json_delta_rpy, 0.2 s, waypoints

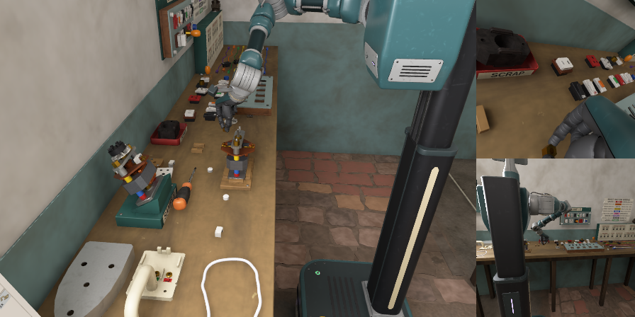R 497 -164 851, 0 0 -100, 60 -80 0, 2, tips 15 34 124, 16 59 125, 7 44 64, -10 41 57, -21 41 52. Base. Camera 347 924 1375, 8 -86 -51, -100 -10 0

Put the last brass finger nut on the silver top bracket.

{"arm": {"position": {"x": 7.2, "y": 25.1, "z": 27.7}, "rotation": {"roll": 0.0, "pitch": 0.1, "yaw": 7.8}, "grip": 0.00, "thumb": {"thumb_x": 1.0, "thumb_y": 10.8, "thumb_z": -3.1}, "index": {"index_x": 1.5, "index_y": -9.7, "index_z": -3.2}, "middle": {"middle_x": 0.0, "middle_y": 0.9, "middle_z": -1.0}, "ring": {"ring_x": -0.5, "ring_y": 0.5, "ring_z": -0.4}, "little": {"little_x": 0.3, "little_y": 0.0, "little_z": -0.2}}}
